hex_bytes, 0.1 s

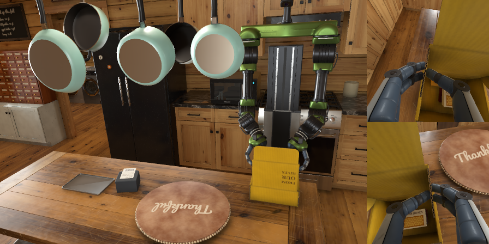R 310 701 1227, -27 73 -63, -92 0 40, 0, tips 0 -2 138, 12 13 145, -12 14 143. L 495 700 1157, -19 73 -65, -96 0 29, 0, tips 0 3 139, 12 -11 145, -12 -13 143. Base. Camera 1818, -2 35 94, 100 7 0

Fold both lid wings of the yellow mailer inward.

7FB8037FC80A7F77F7FFF8008008008007F18008007EE7FC7FC7FD7FA7EF7FE813FFF8008008008008008008008107FA800800800
